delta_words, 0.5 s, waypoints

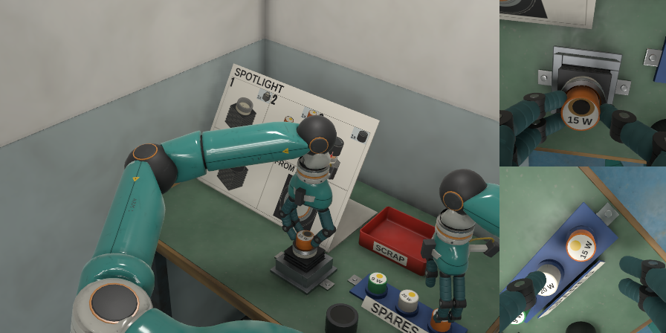R 332 822 817, -1 100 1, 6 1 -100, 68, tips 0 -43 145, 12 42 146, -12 42 146. L 108 813 979, -3 100 2, 77 4 -64, 28, tips 0 23 145, 12 -22 146, -12 -22 146. Base. Camera 911, 0 55 83, 100 0 0

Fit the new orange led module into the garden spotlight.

R right 19 down 9 near 1 cw 1 open 1t500500500i500501500m500501500 L up 29 close 15t500488496i500509498m500509498 B500500500
